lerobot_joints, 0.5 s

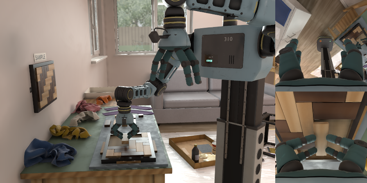R joints 7 33 -15 100 34 -97 58, 423 -302 50, 0 -1 -100, 77 -63 1, 20, tips 19 -18 108, 19 18 109, -19 18 109, -19 -18 109. L joints 104 20 -87 64 -82 102 -44, 560 109 396, 0 0 -100, 0 -100 0, 112, tips 19 66 131, 19 -66 131, -19 -66 131, -19 66 131. Torso joints 817. Camera 1074 537 491, -65 -74 -20, -75 66 -2
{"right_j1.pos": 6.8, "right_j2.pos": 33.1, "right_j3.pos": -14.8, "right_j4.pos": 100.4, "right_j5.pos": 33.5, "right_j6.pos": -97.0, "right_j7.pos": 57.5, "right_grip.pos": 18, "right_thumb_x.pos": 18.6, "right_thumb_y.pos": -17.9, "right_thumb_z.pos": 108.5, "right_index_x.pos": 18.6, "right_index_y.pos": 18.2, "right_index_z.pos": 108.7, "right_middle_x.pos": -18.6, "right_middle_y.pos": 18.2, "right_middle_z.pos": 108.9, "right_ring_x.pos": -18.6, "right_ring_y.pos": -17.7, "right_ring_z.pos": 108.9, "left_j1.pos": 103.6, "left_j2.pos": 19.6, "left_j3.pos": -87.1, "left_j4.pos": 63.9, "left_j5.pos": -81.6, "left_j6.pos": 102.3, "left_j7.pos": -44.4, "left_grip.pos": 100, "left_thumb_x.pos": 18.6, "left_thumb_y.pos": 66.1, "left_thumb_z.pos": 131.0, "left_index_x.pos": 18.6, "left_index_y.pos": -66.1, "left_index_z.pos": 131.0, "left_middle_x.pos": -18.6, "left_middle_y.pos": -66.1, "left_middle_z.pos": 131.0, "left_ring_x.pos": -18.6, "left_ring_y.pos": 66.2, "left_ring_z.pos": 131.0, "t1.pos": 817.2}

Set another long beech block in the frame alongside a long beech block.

{"right_j1.pos": 7.1, "right_j2.pos": 32.5, "right_j3.pos": -14.8, "right_j4.pos": 98.5, "right_j5.pos": 33.4, "right_j6.pos": -96.1, "right_j7.pos": 57.7, "right_grip.pos": 5, "right_thumb_x.pos": 18.6, "right_thumb_y.pos": -11.0, "right_thumb_z.pos": 104.5, "right_index_x.pos": 18.6, "right_index_y.pos": 7.2, "right_index_z.pos": 101.7, "right_middle_x.pos": -18.6, "right_middle_y.pos": 7.3, "right_middle_z.pos": 102.4, "right_ring_x.pos": -18.6, "right_ring_y.pos": -6.7, "right_ring_z.pos": 101.0, "left_j1.pos": 103.6, "left_j2.pos": 19.6, "left_j3.pos": -87.1, "left_j4.pos": 63.9, "left_j5.pos": -81.6, "left_j6.pos": 102.2, "left_j7.pos": -44.4, "left_grip.pos": 100, "left_thumb_x.pos": 18.6, "left_thumb_y.pos": 66.1, "left_thumb_z.pos": 131.0, "left_index_x.pos": 18.6, "left_index_y.pos": -66.1, "left_index_z.pos": 131.0, "left_middle_x.pos": -18.6, "left_middle_y.pos": -66.1, "left_middle_z.pos": 131.0, "left_ring_x.pos": -18.6, "left_ring_y.pos": 66.2, "left_ring_z.pos": 131.0, "t1.pos": 817.2}
